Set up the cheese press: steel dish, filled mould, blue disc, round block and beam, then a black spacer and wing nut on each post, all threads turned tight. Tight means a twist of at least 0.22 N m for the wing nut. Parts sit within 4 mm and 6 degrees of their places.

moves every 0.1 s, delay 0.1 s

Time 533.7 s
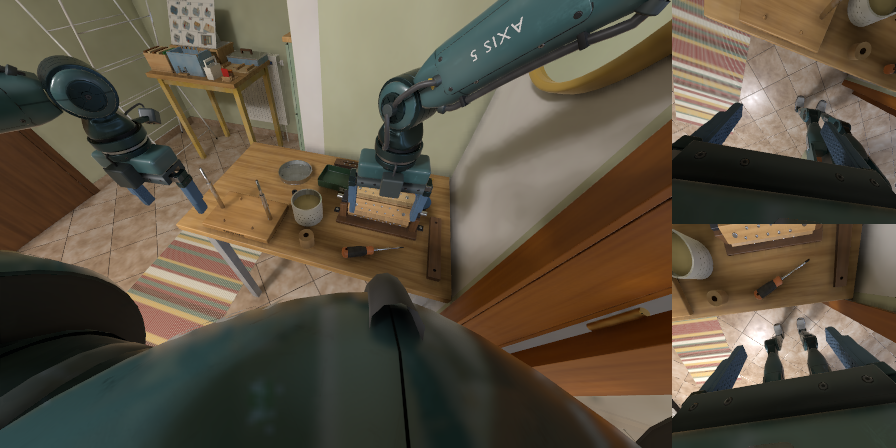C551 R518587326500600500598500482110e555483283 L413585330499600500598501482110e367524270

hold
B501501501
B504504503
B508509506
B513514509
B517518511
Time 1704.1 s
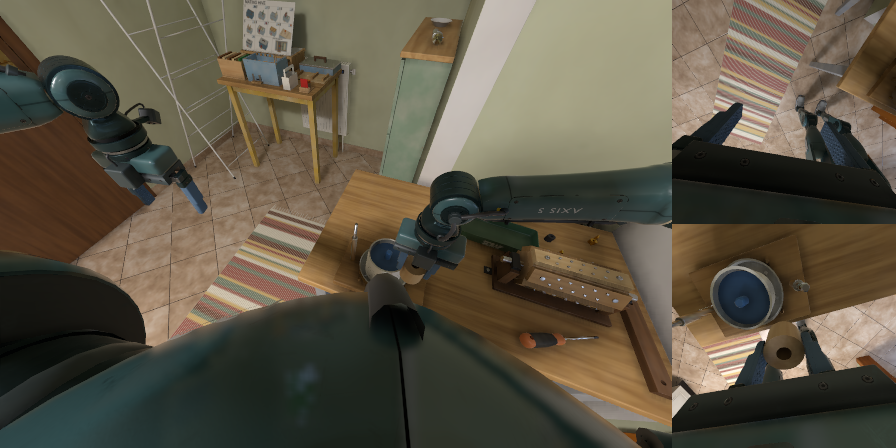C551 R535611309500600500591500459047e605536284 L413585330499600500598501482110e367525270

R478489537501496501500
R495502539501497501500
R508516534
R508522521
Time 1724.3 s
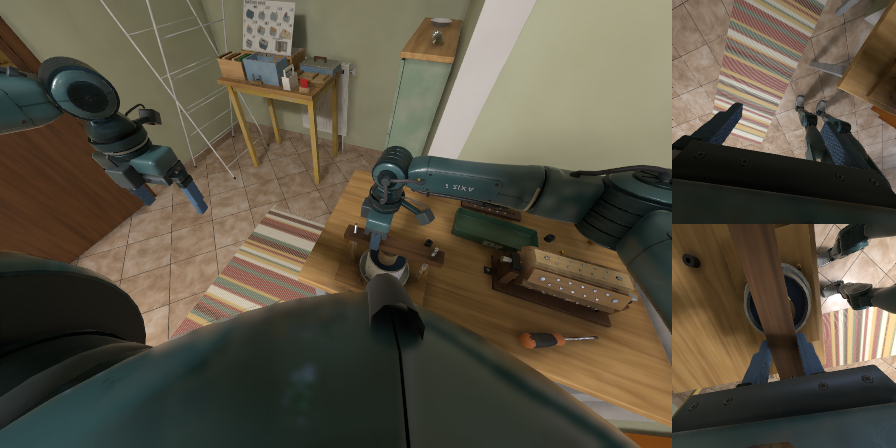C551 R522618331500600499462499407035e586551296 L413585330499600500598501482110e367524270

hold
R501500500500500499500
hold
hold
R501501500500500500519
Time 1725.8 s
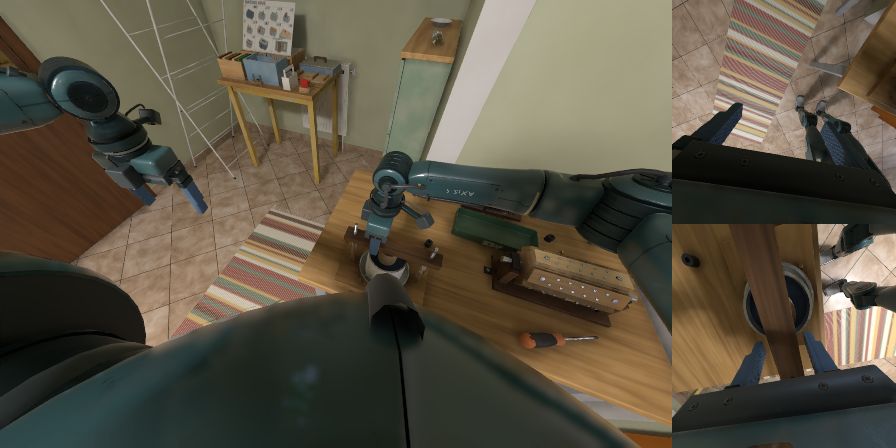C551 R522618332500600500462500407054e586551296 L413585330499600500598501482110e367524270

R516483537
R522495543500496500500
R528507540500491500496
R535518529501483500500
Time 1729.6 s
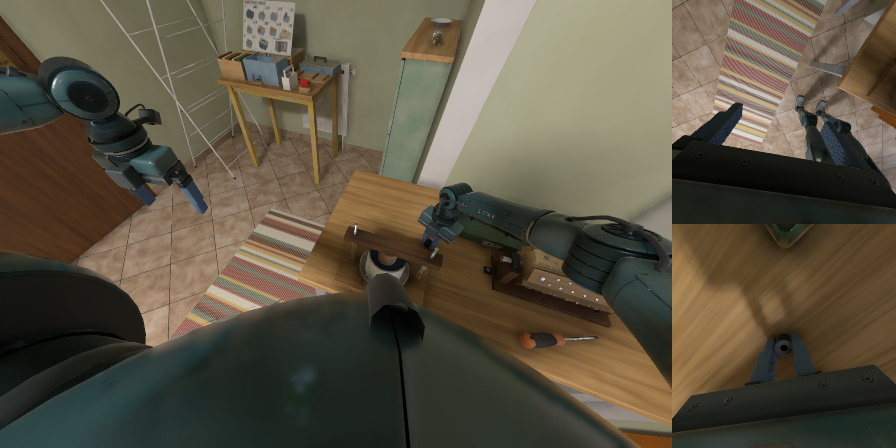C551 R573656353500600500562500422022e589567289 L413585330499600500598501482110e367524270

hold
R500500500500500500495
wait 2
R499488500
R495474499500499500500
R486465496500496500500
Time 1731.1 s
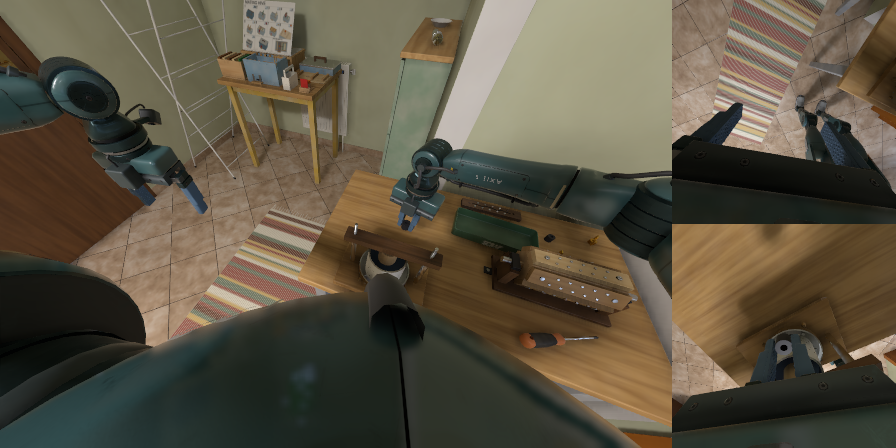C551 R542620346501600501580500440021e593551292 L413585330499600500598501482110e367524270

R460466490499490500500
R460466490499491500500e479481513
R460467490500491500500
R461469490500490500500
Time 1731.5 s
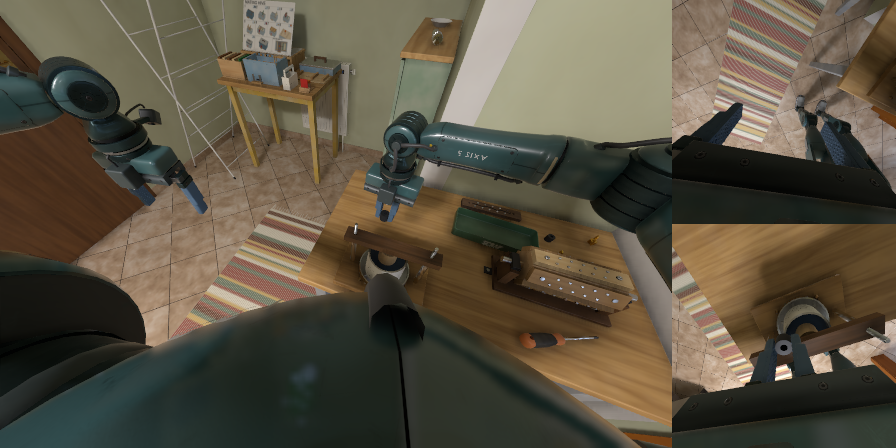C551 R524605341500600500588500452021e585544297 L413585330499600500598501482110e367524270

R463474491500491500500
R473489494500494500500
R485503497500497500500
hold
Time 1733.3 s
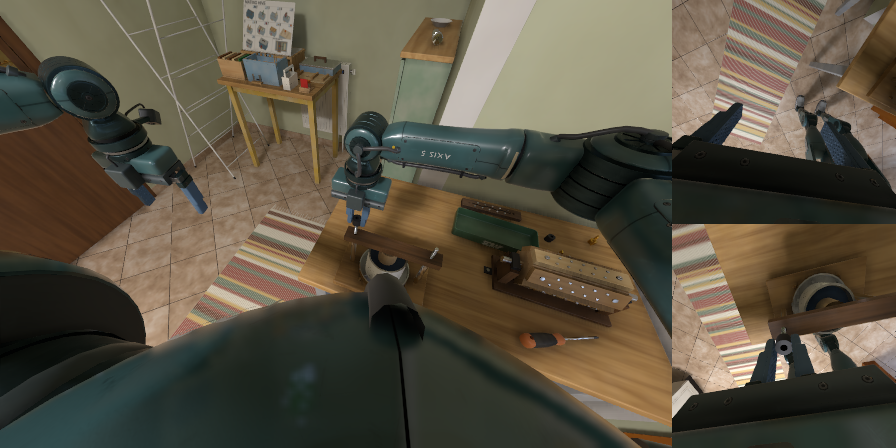C551 R509605336500600500593500464021e574543301 L413585330499600500598501482110e367524270

R500506500
R500505499
R500503500
hold
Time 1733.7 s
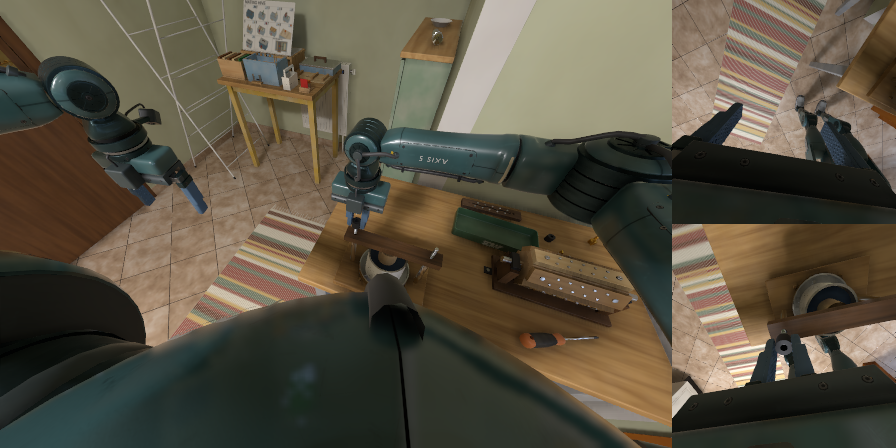C551 R509607336500600500593500464021e574544301 L413585330499600500598501482110e367524270

R500500500
hold
R500501500
R500507500
R500514500
R500516500
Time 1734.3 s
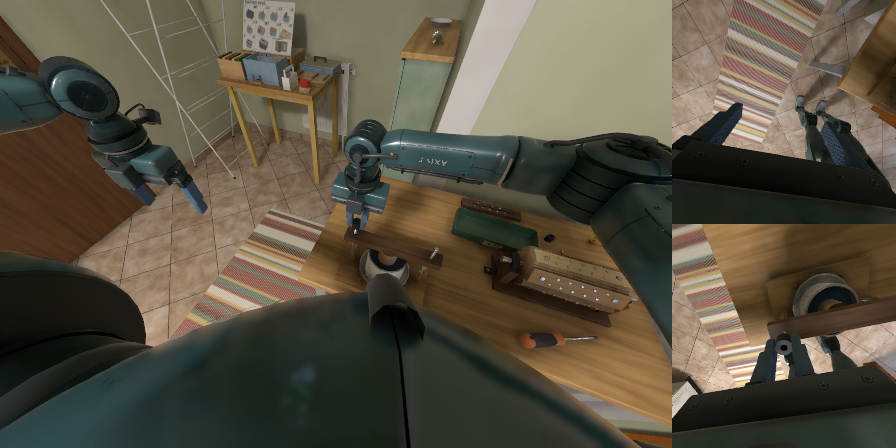C551 R509608336500600500593500463021e574545301 L413585330499600500598501482110e367524270

R500515500
R500511500
R500507500500500500517
hold
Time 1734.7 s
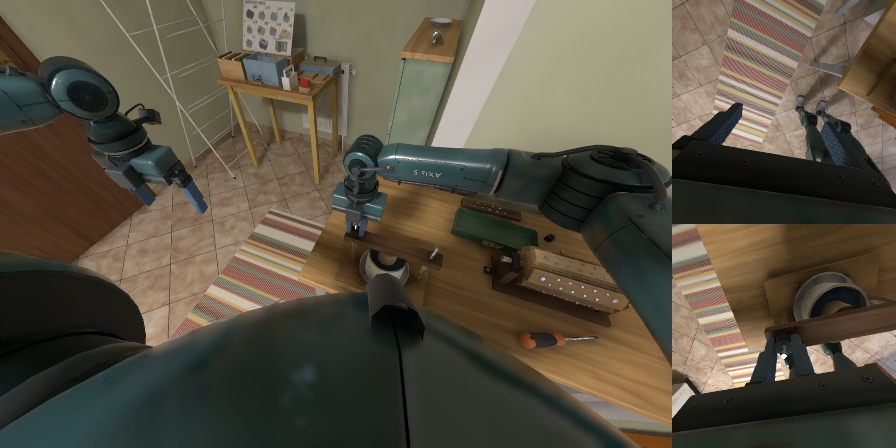C551 R509615336500600500593500464021e573548301 L413585330499600500598501482110e367524270

hold
hold
hold
hold
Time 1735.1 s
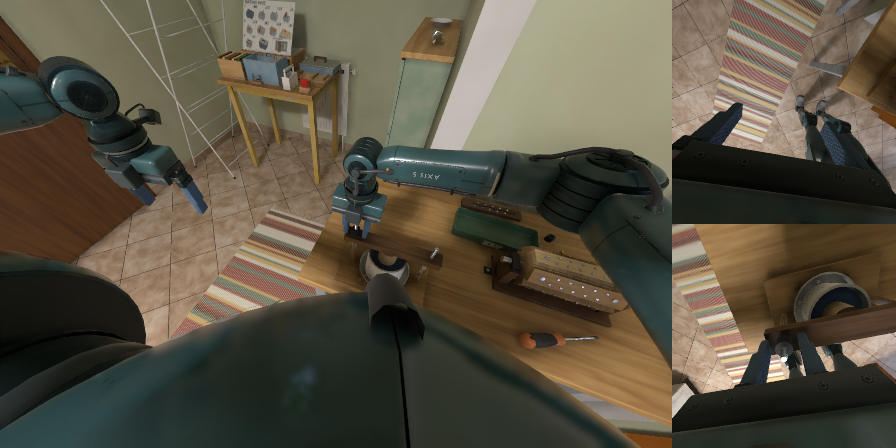C551 R509616336500600500593500464038e573548301 L413585330499600500598501482110e367524270

R501489500
R501477500
R500466500
R499462500
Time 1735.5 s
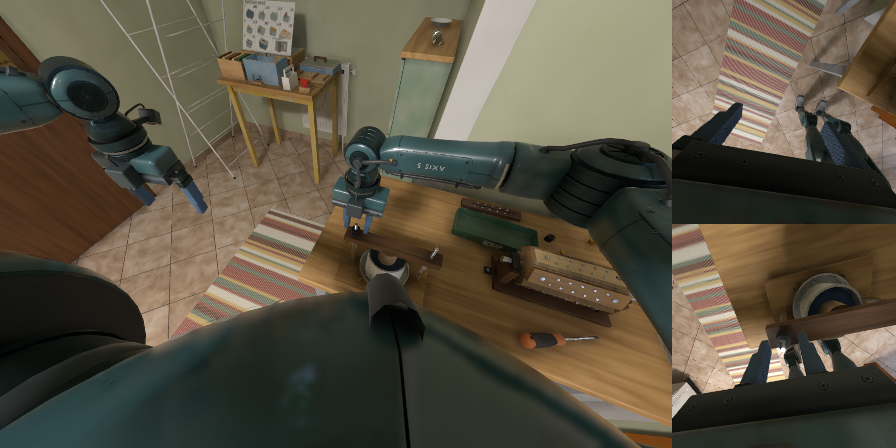C551 R509609336500600500593500463038e574546301 L413585330499600500598501482110e367524270

R500467500
R500476500
R500488500
hold
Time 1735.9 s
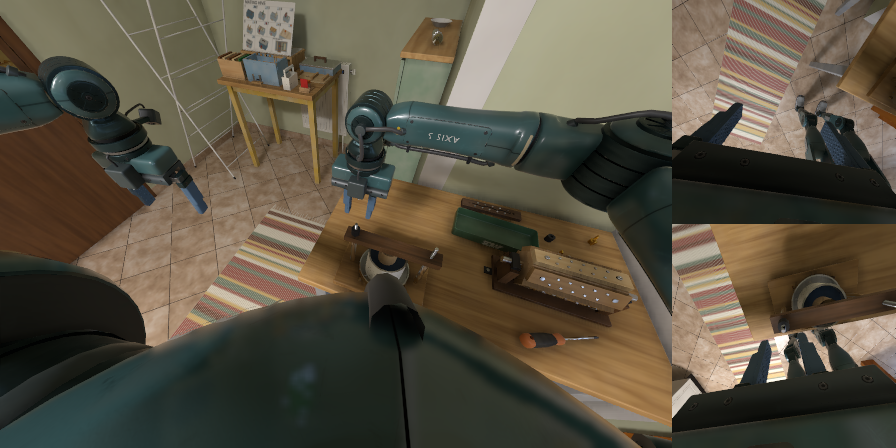C551 R509596336500600501593500464038e575539301 L413585330499600500598501482110e367524270

R500500500
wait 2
B501496504
B503490511
B505484518
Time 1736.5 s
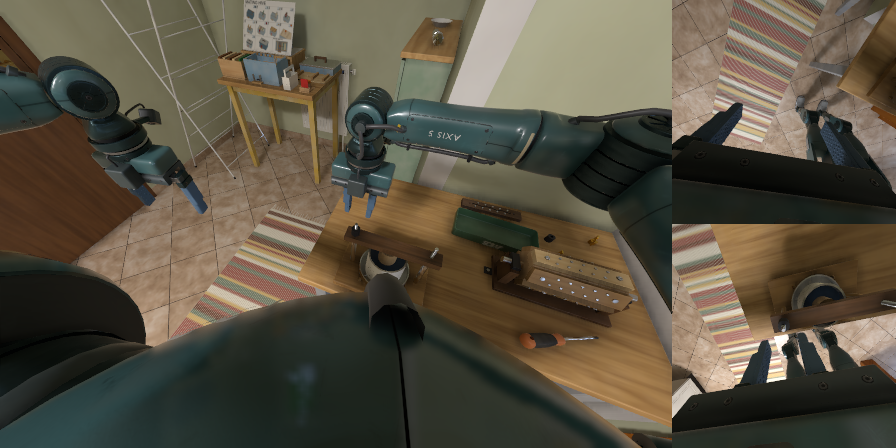C551 R509596336500600500593500464038e575538301 L413585330499600500598501482110e368524270

B507479524
B508474530
B510470534
B511468537
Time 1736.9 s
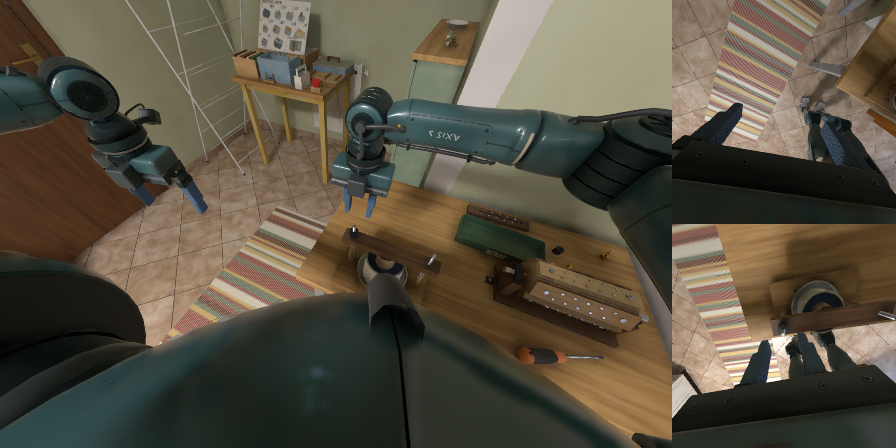C551 R509596336500600500593500464038e575538301 L413585330499600500598501482110e367525270

B511467539
B511467539
B511468537
B510471534
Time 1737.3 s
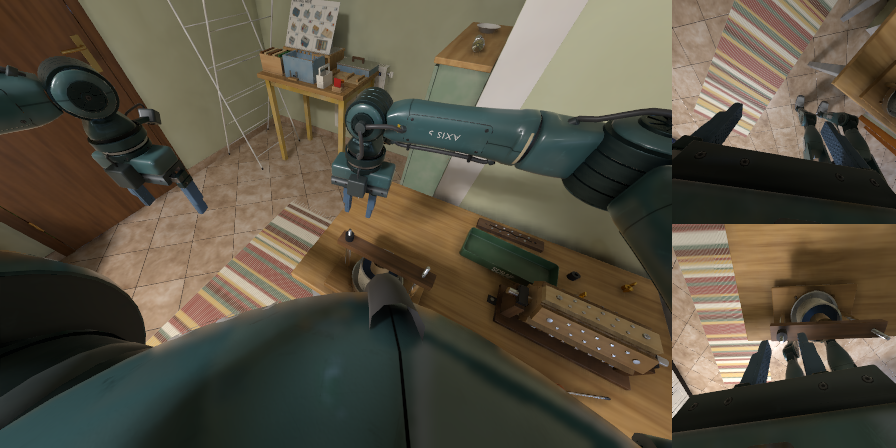C551 R509596336500600500593500464038e575538301 L413585330499600500598501482110e367525270

B508475529
B506480524
B505485517
B503491510
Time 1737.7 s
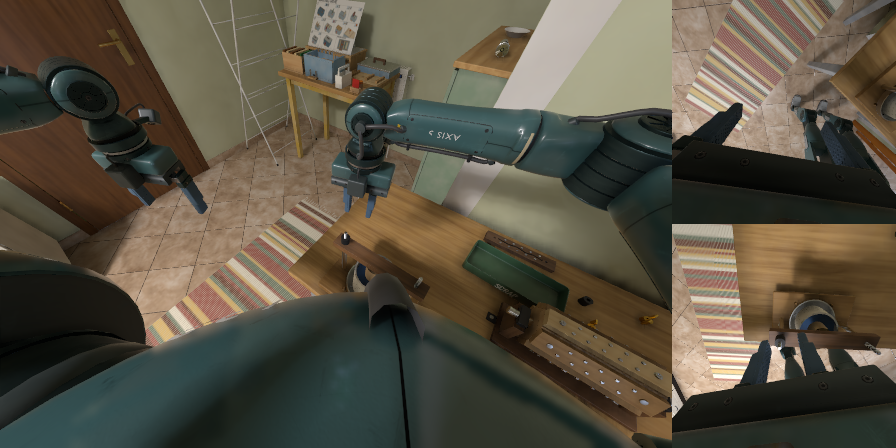C551 R509596336500600500593500464038e575538301 L413585330499600500598501482110e367525270

hold
hold
R511503497500501500500
R526508494500503500500
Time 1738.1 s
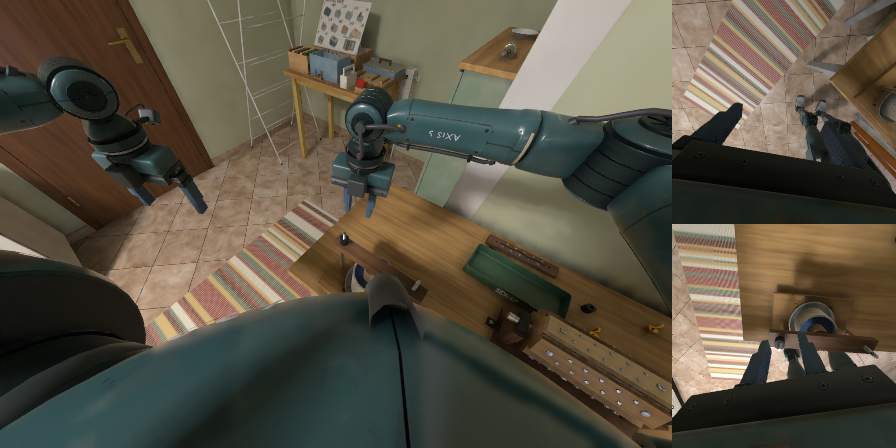C551 R509596336500600500593500464038e575538301 L413585330499600500598501482110e367524270

R540512491500504500500
R547514489500505500500
R550515488499505500500
R551516488499505500500
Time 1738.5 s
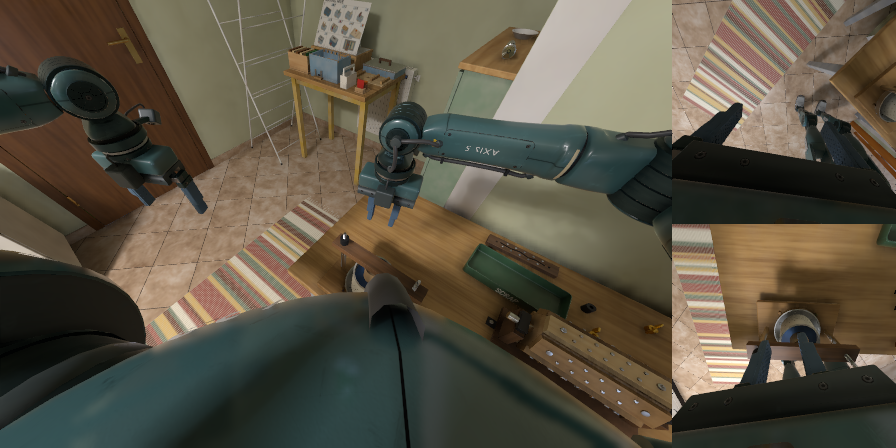C551 R525600333500600501591501458038e589540295 L413585330499600500598501482110e367524270

R552516488500505500500
R551515488500506500500
R551515489500506500500
R551515489500505500500
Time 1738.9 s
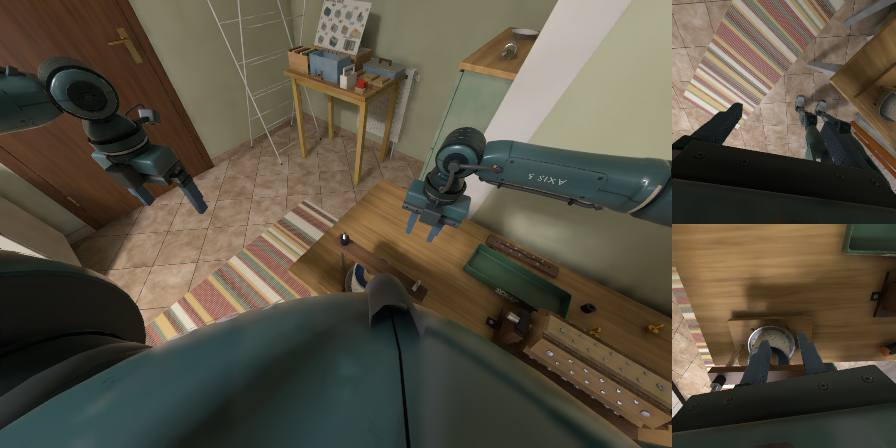C551 R548607327500600501587501451038e607543283 L413585330499600500598501482110e367525270

R551516488500505500500
R551515488500505500500
R550515488500505500500
R551515489500505499500
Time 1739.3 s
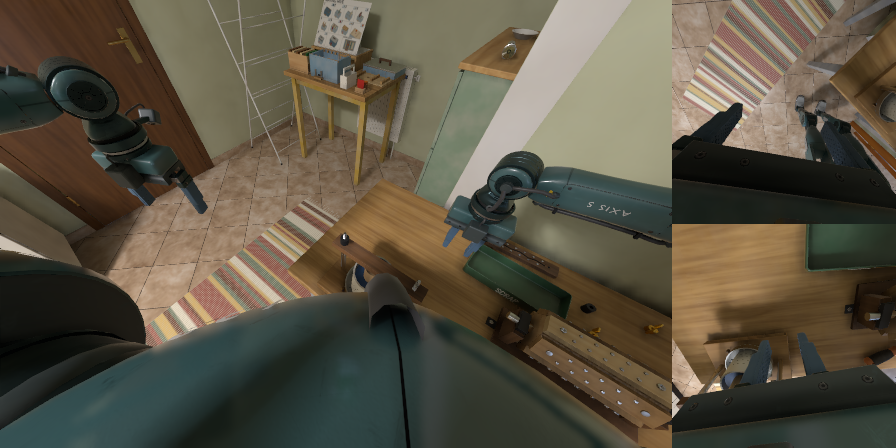C551 R570614322499600501583501444038e619545267 L413585330499600500598501482110e367525270

R551516489500506499500e514498470
R551515489500506500500e512497471
R551514489500505500500
R551516488499505500500
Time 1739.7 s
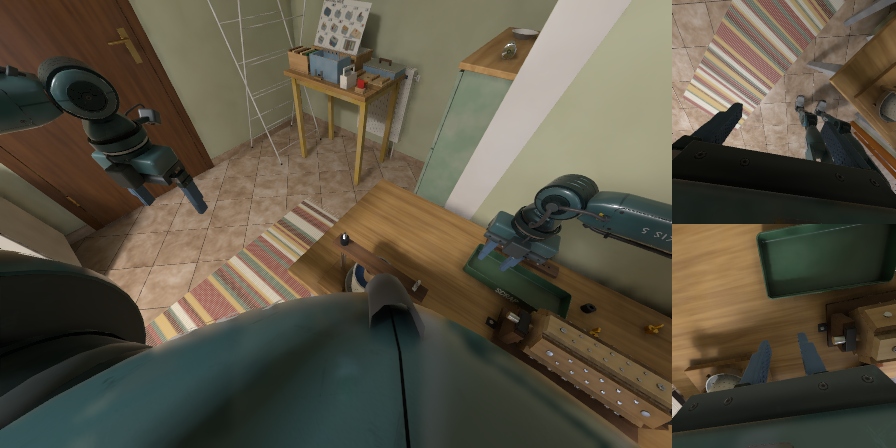C551 R593621317500600501578501437038e626545253 L413585330499600500598501482110e367525270

R551516489500505500500
R551515489500506499500
R551515488500506499500
R551515489500505500500
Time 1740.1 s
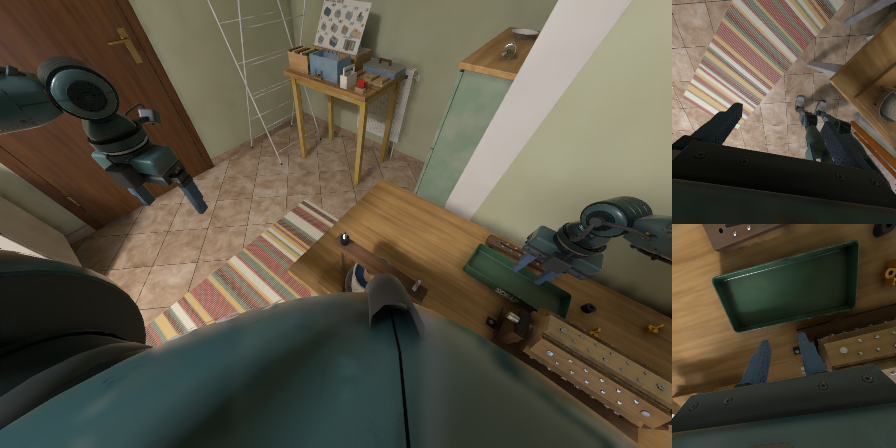C551 R616628312500600500573500431038e628545244 L413585330499600500598501482110e367525270

R551515489500505500500
R552515489500506499500
R551515489501506499500
R551515489501505499500e499505507
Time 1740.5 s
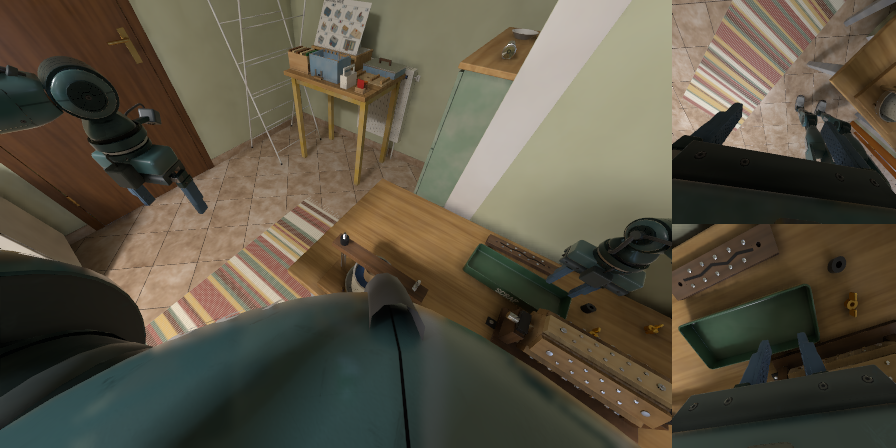C551 R639634307500600500566500425038e629547240 L413585330499600500598501482110e367524270

R550515489500505499500
R546513490500505499500
R537511491500504500500
R526508494
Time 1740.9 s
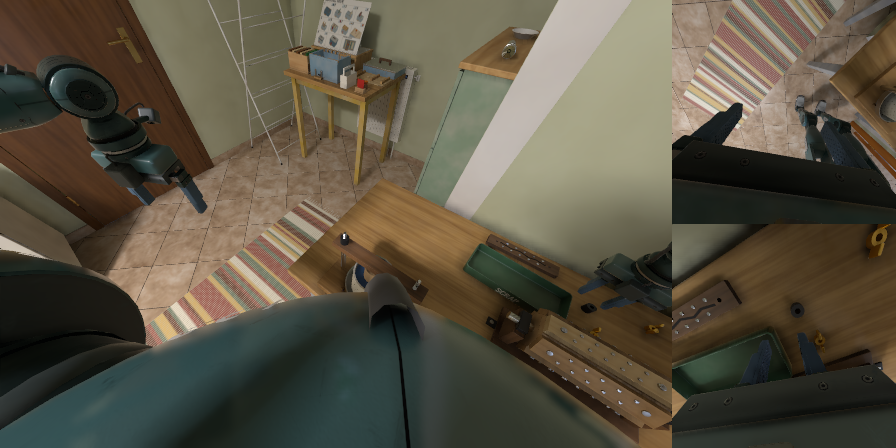C551 R660641301500600500560500420038e628550244 L413585330499600500598501482110e367524270

R514504497500501499500
hold
hold
hold
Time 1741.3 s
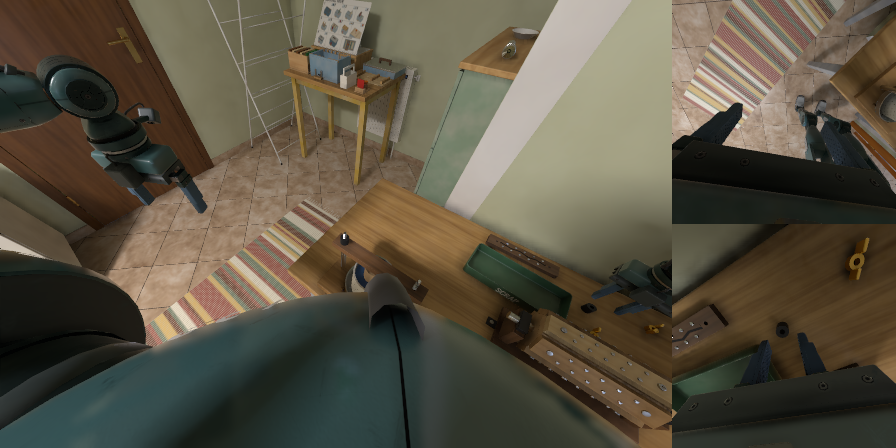C551 R667643300500600501559501419038e626554248 L413585330499600500598501482110e367524270

hold
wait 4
R501500501
hold
R500500501
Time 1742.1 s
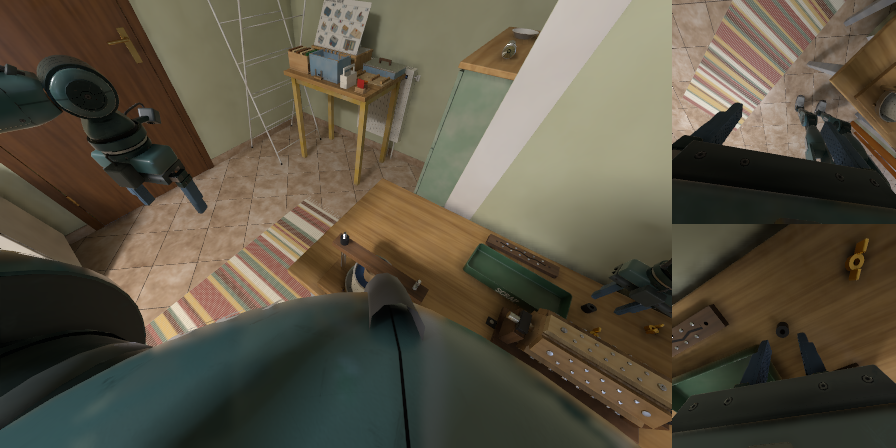C551 R668643300500600501559500419038e626554248 L413585330499600500598501482110e367524270

hold
hold
R499508501
R499516502
R499521501
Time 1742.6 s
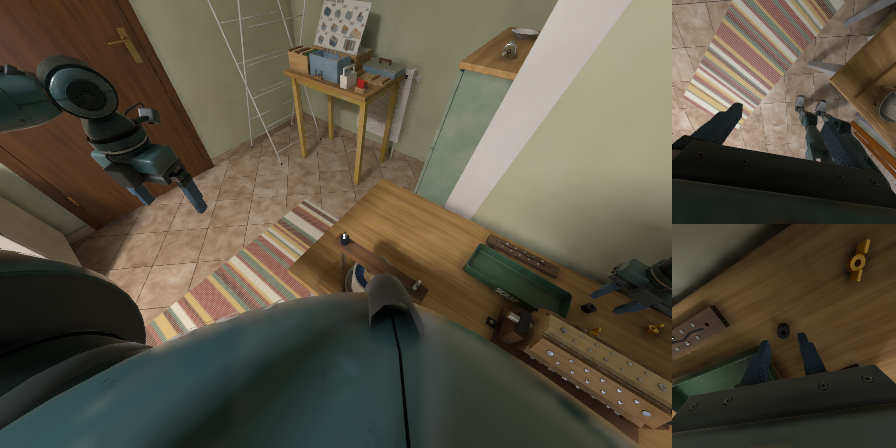C551 R668644300500600501559500419038e626555249 L413585330499600500598501482110e367524270

R500521500
R500520500
R500517500
R500509500
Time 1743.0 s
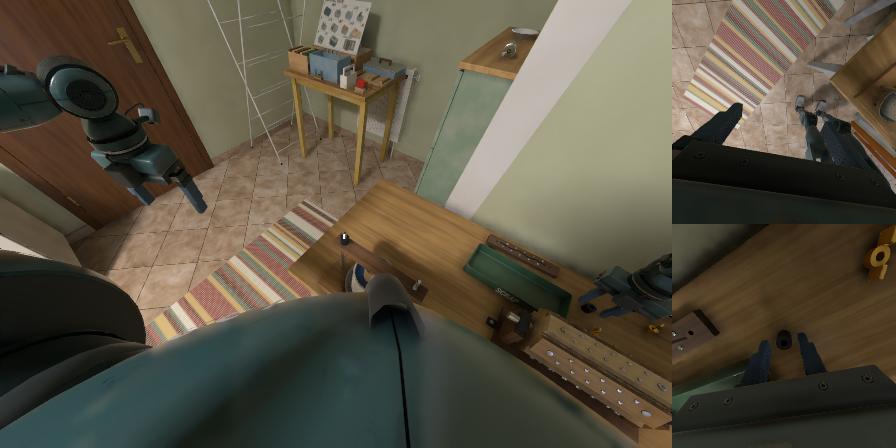C551 R667653301500600500559500419038e622561254 L413585330499600500598501482110e367524270

R500502500
R500500500
R500500500500500500495
hold
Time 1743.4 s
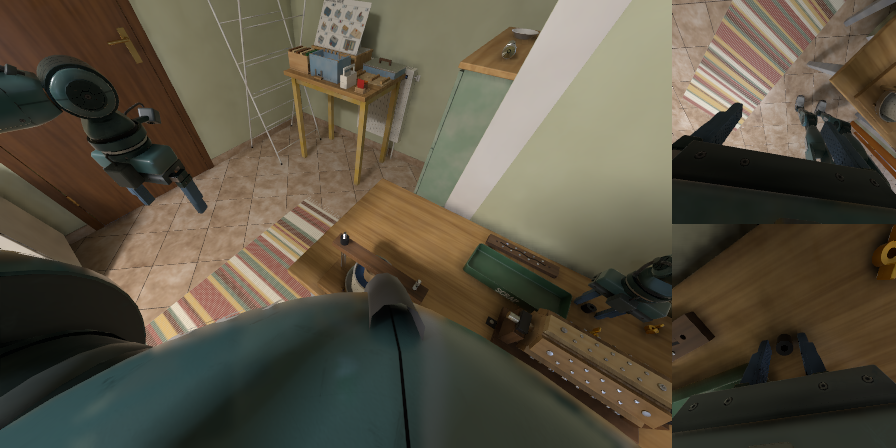C551 R667655301500600500559500419038e620563255 L413585330499600500598501482110e367524270

R500500500500500500495
hold
R500500500500500500495
hold
